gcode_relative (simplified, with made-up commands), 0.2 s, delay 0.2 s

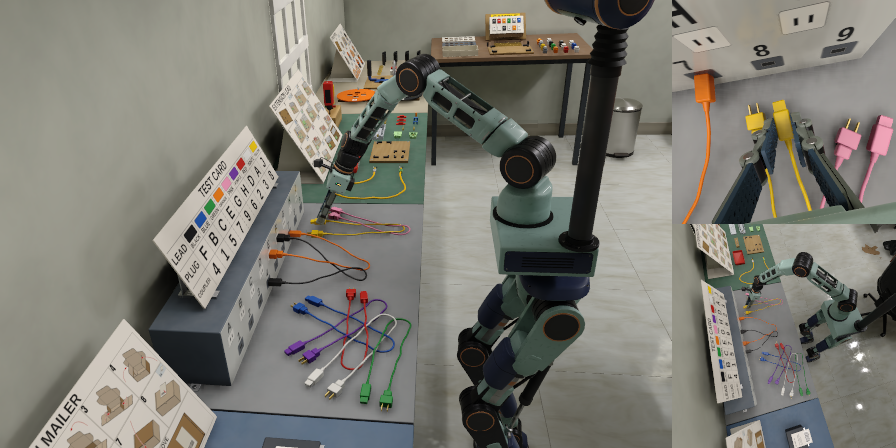R 620 -299 51, 43 4 -90, 10 -100 0, 20. Base. Camera 260 1380 968, 16 -86 -48, -99 -15 -7

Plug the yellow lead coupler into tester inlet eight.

G91 G1 X12.7 Y2.1 Z-0.2 A0.0 B0.0 C0.0 S0.0
